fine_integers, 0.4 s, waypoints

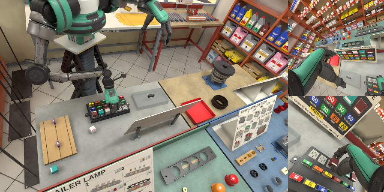R 386 -191 76, 0 0 -100, 84 -55 0, 23, tips 15 28 124, 24 65 126, 6 66 125, -11 43 56, -22 42 51. L 490 -85 554, 0 0 -100, -100 0 0, 96, tips 15 12 123, 21 -106 124, 4 -106 125, -13 -107 122, -28 -104 102. Base. Camera 710 -685 871, -20 64 -74, 86 48 19
38582,-19142,7617,27590,14920,-3,2294,1522,2759,12426,2399,6549,12551,608,6558,12530,-1050,4273,5600,-2193,4156,5091,49033,-8452,55440,22201,-22200,-4,9600,1509,1199,12309,2108,-10568,12422,399,-10623,12529,-1252,-10686,12156,-2814,-10441,10220,0,0,0

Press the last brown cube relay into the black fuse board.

38352,-19391,7399,27417,14659,544,806,1629,4403,11935,2292,5786,12354,568,5705,12228,-1072,4298,5563,-2152,4153,5092,48999,-8476,55453,22202,-22203,-2,9600,1509,1199,12309,2108,-10568,12422,399,-10623,12529,-1252,-10686,12156,-2814,-10441,10220,0,6,1
